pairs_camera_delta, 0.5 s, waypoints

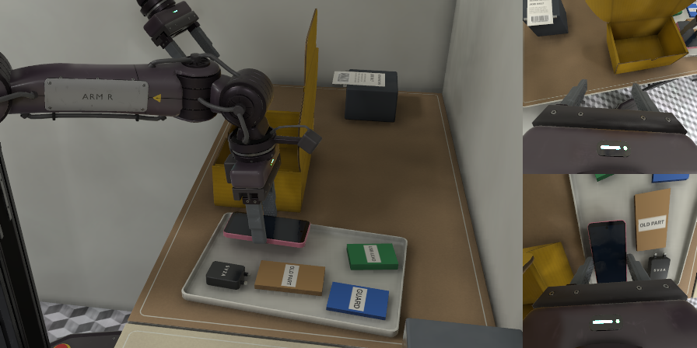R 5 75 958, 12 87 47, -24 49 -84, 62. L -120 -226 1240, 61 78 13, -41 46 -78, 83. Base. Camera 593, -1 -86 -51

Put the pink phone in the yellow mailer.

R: position x=-37 y=-83 z=-15 rotation rx=-1.7 ry=-27.2 rz=-20.3 grip=-4 | L: position x=+0 y=+0 z=+0 | base forward=+0 left=+0 turn_left=+0.0
